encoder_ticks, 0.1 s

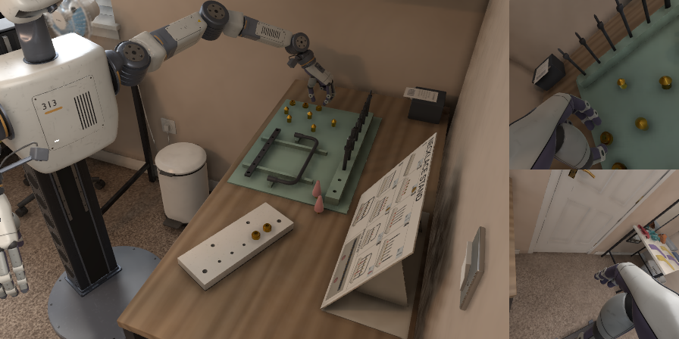R joints 91 71 -68 135 -112 103 -100, 442 -299 241, 0 0 -100, 91 -41 0, 96, tips 15 -12 123, 21 106 124, 4 106 125, -13 107 122, -28 104 102. L joints 54 99 -90 50 151 -41 -55, 301 840 48, 0 0 -100, -94 -34 0, 30, tips 15 -25 124, 24 -69 125, 7 -69 126, -10 -40 66, -22 -39 60. Torso joints 635. Base. Camera 1135 -402 897, -54 57 -62, 73 68 -1
3081,2856,1271,3579,777,3217,915,96,15,-12,123,21,106,124,4,106,125,-13,107,122,-28,104,102,2661,3180,1026,2620,3766,1587,1425,30,15,-25,124,24,-69,125,7,-69,126,-10,-40,66,-22,-39,60,635,0,0,2048

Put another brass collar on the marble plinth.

3081,2856,1271,3579,776,3217,915,96,15,-12,123,21,106,124,4,106,125,-13,107,122,-28,104,102,2662,3165,999,2613,3790,1609,1412,30,15,-25,124,24,-68,125,7,-69,126,-10,-41,65,-21,-39,59,635,0,0,2048
